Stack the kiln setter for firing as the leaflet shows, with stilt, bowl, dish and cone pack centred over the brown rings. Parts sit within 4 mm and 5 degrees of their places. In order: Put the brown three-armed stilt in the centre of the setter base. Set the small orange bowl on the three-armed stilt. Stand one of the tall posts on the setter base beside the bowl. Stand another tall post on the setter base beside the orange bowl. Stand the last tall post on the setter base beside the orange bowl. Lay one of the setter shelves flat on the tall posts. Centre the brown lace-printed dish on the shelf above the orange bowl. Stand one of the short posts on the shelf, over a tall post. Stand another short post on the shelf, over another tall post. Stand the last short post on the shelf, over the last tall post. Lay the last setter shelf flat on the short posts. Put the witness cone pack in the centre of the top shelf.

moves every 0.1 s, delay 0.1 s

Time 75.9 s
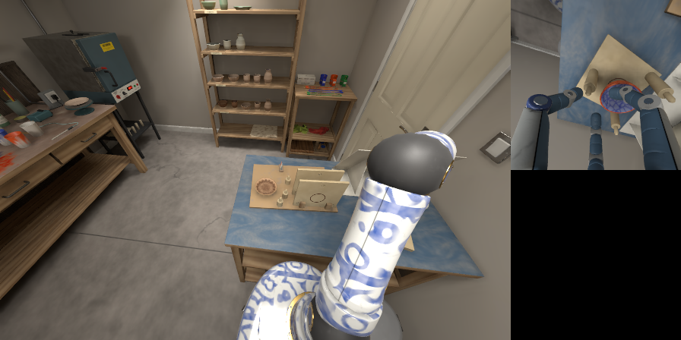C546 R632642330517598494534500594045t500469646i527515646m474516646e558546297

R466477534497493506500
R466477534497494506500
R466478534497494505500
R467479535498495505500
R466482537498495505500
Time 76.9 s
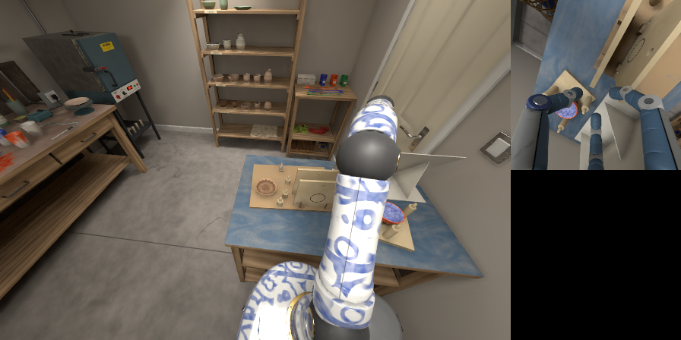C546 R596623368503599485513514598046t500469646i527516646m474516646e550553309

R473513527499497503500e494519521
R481512519499498502500
R489508509500498502500
hold
hold
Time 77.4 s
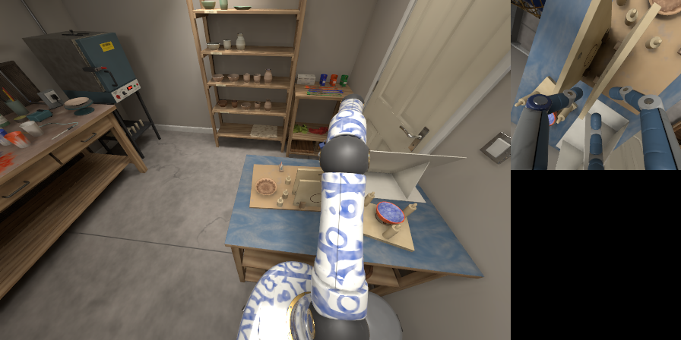C546 R583628380499598482506518598046t500469646i527516646m474516646e548562318

hold
R500507500500501500500
R500515500
R500520501
R500520500
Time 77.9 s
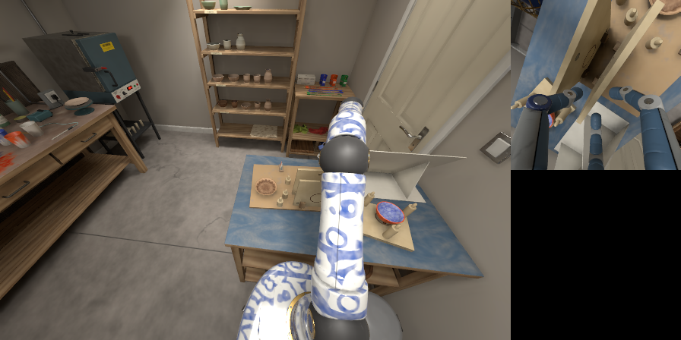C546 R583631380499598483506517598046t500469646i527516646m474516646e548562318

R501518500
R500516500
R500510500
hold
hold
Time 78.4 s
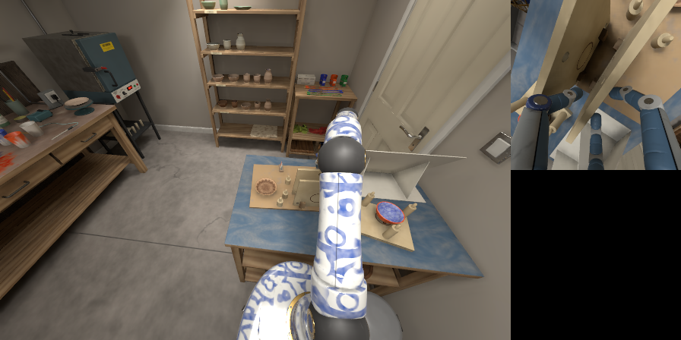C546 R583640380499598483506517598046t500469646i527516646m474516646e548564319

Rt500502500i498499500m502499500
Rt500505500i496498500m504497500
Ri496498500
Rt500505500i496498500m504498500
Rt500505500i496498500m504498500
